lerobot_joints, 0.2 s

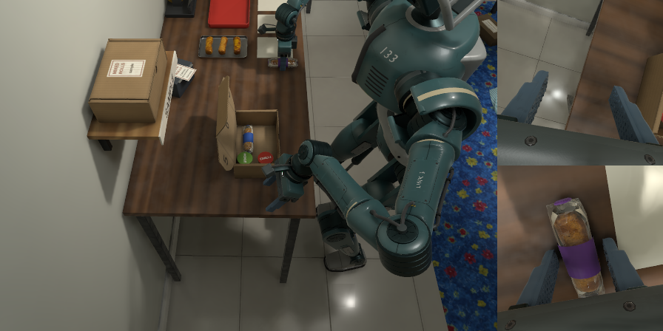R joints 71 89 -109 119 -111 57 -137, 285 -404 16, 0 1 -100, -12 -99 -1, 50. L joints 103 64 -123 137 -132 66 -95, 399 233 146, 47 0 -88, 0 -100 0, 68. Torso joints 412. Base. Camera 472 731 1078, -2 -54 -84, -100 6 -2
{"right_j1.pos": 70.9, "right_j2.pos": 88.5, "right_j3.pos": -109.2, "right_j4.pos": 118.6, "right_j5.pos": -111.0, "right_j6.pos": 56.9, "right_j7.pos": -137.0, "right_grip.pos": 45, "left_j1.pos": 102.8, "left_j2.pos": 63.5, "left_j3.pos": -123.2, "left_j4.pos": 136.6, "left_j5.pos": -131.8, "left_j6.pos": 65.6, "left_j7.pos": -95.3, "left_grip.pos": 62, "t1.pos": 412.4, "forward.pos": 0.0, "left.pos": 0.0, "turn_left.pos": 0.0}

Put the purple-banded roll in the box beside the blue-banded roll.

{"right_j1.pos": 70.9, "right_j2.pos": 88.5, "right_j3.pos": -109.2, "right_j4.pos": 118.6, "right_j5.pos": -111.0, "right_j6.pos": 56.9, "right_j7.pos": -137.0, "right_grip.pos": 42, "left_j1.pos": 102.8, "left_j2.pos": 63.5, "left_j3.pos": -123.2, "left_j4.pos": 136.6, "left_j5.pos": -131.8, "left_j6.pos": 65.6, "left_j7.pos": -95.3, "left_grip.pos": 62, "t1.pos": 412.4, "forward.pos": 0.0, "left.pos": -0.3, "turn_left.pos": 0.0}
